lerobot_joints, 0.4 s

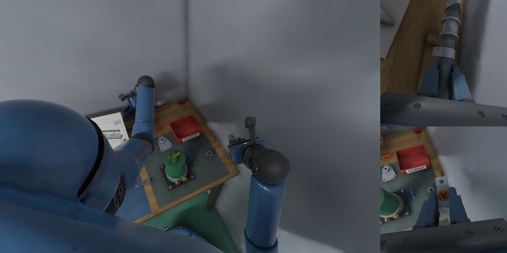R joints -38 13 137 -1 -104 168, 457 70 270, 58 42 -69, 70 -70 16, 21. L joints 35 37 66 -38 -102 -73, 460 651 103, -38 47 -80, 53 81 23, 22. Torso joints 698. Base. Camera 98 42 768, 53 32 -78, 51 -86 0
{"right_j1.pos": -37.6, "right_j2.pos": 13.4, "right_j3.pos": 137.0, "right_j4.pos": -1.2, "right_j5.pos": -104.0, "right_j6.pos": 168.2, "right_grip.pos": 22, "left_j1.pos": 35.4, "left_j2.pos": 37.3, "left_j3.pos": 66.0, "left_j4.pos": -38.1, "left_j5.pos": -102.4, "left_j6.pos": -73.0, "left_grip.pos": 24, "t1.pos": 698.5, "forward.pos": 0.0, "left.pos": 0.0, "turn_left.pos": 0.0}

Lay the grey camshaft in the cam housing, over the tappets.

{"right_j1.pos": -37.5, "right_j2.pos": 13.0, "right_j3.pos": 137.5, "right_j4.pos": -1.1, "right_j5.pos": -104.0, "right_j6.pos": 168.2, "right_grip.pos": 0, "left_j1.pos": 35.1, "left_j2.pos": 36.8, "left_j3.pos": 68.3, "left_j4.pos": -38.7, "left_j5.pos": -103.7, "left_j6.pos": -73.8, "left_grip.pos": 0, "t1.pos": 699.1, "forward.pos": -0.1, "left.pos": -0.2, "turn_left.pos": 0.0}
